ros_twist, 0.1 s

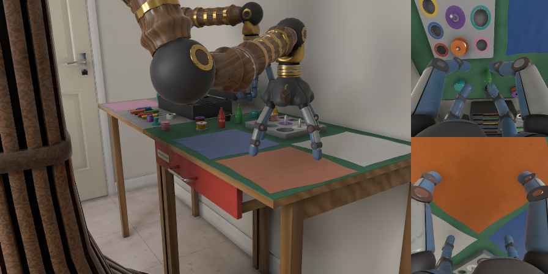R 512 -286 858, 0 0 -100, 0 100 0, 195, tips 0 -110 179, 109 0 179, 0 109 179, -109 0 179. L 661 76 934, 1 0 -100, -74 -68 -1, 60, tips 0 39 178, 40 0 179, 0 -40 178, -40 0 179. Base. Camera -126 -1003 1134, 46 85 -26, 87 -48 -3

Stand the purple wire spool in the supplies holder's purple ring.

right_twist: {linear: {x: 0.000, y: 0.000, z: 0.000}, angular: {x: 0.00, y: 0.00, z: 0.00}}
right_gripper: {position: 0.195}
right_thumb: {thumb_x: 0.000, thumb_y: 0.000, thumb_z: 0.000}
right_index: {index_x: 0.000, index_y: 0.000, index_z: 0.000}
right_middle: {middle_x: 0.000, middle_y: 0.000, middle_z: 0.000}
right_ring: {ring_x: 0.000, ring_y: 0.000, ring_z: 0.000}
left_twist: {linear: {x: -0.135, y: 0.134, z: 0.001}, angular: {x: 0.00, y: -0.01, z: -0.16}}
left_gripper: {position: 0.060}
left_thumb: {thumb_x: 0.000, thumb_y: 0.000, thumb_z: 0.000}
left_index: {index_x: 0.000, index_y: 0.000, index_z: 0.000}
left_middle: {middle_x: 0.000, middle_y: 0.000, middle_z: 0.000}
left_ring: {ring_x: 0.000, ring_y: 0.000, ring_z: 0.000}
cmd_vel: {linear: {x: 0.000, y: 0.000}, angular: {z: 0.00}}
